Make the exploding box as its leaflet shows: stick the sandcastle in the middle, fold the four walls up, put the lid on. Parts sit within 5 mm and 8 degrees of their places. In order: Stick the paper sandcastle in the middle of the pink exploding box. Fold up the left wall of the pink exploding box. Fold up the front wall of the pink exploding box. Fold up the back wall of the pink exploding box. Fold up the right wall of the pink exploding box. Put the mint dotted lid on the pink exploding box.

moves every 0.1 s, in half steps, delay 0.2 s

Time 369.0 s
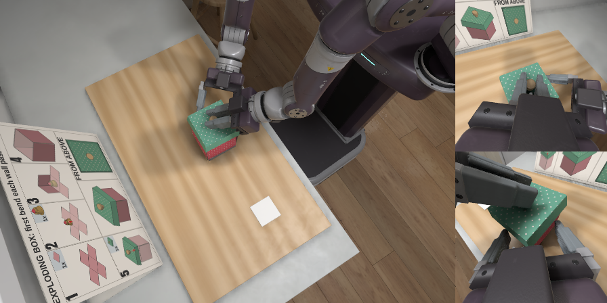C569 R493690343479549416403499524094e521594402 L489674337418556508509500600020e556575336

R519480560 L502510495
R514478551 L501508497
R511482535 L502504499
R506490517
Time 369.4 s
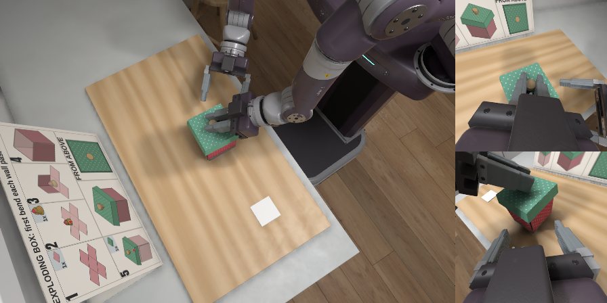C569 R497688356478550416403499524094e520591410 L489676335418556508509499600020e555578335

R503496505
hold
hold
hold
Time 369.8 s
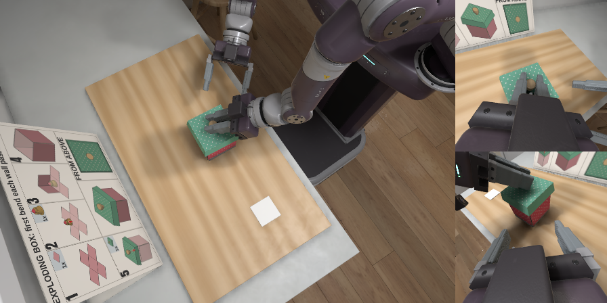C569 R498685361478549416403499524094e520589414 L489677335417556508509500600020e555578335

L503500501499500498532
hold
L503498501
hold
L504494500
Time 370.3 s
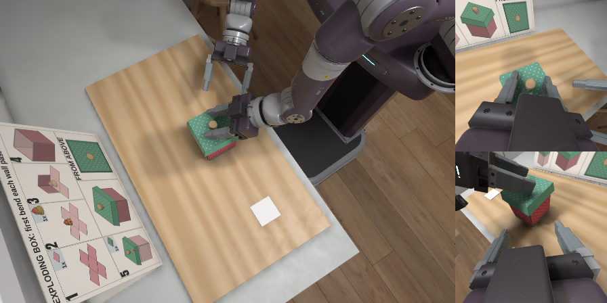C569 R498685361478549416403499524094e520589414 L489677335418557508509500600052e555578335

L513486500
L526474498
L543460497
L558450496
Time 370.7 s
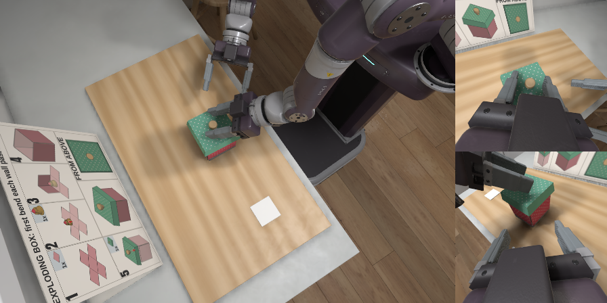C569 R498685361478549416403499524094e520589414 L491675335418557508509500600052e556577335

L563448496
L558452496
L543464497
L526478498
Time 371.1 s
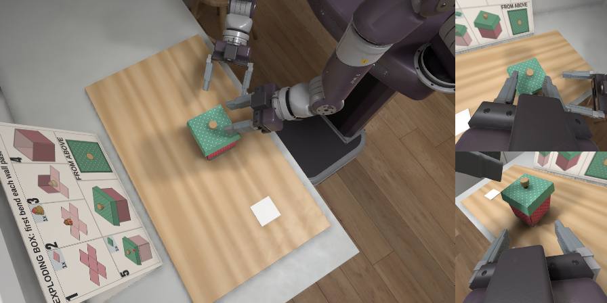C569 R498685361478549416403499524094e520589414 L503665334418556508509500600052e564566334

L513490498
hold
L503498501
hold
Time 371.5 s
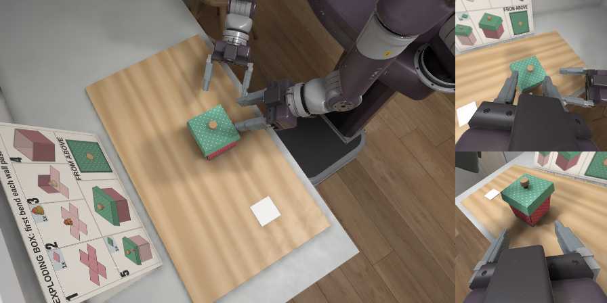C569 R498685361478549416403499524094e520589414 L508661334418557508509500600052e570561334

hold
hold
hold
hold
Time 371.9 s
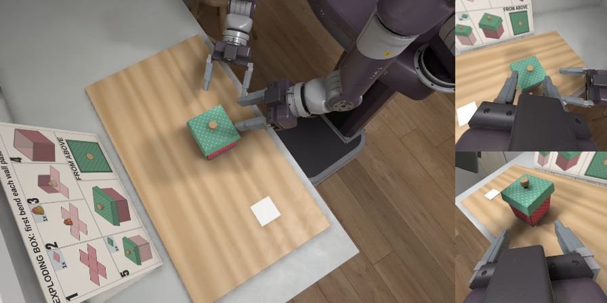C569 R498685361478549416403499524094e520589414 L508661334418557508509500600052e570561334

hold
hold
hold
hold
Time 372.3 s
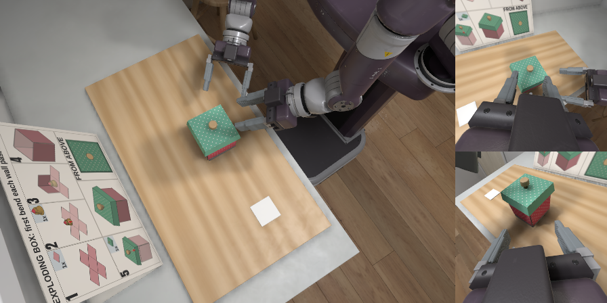C569 R498685361478549416403499524094e520589414 L508661334418557508509500600052e570561334

done
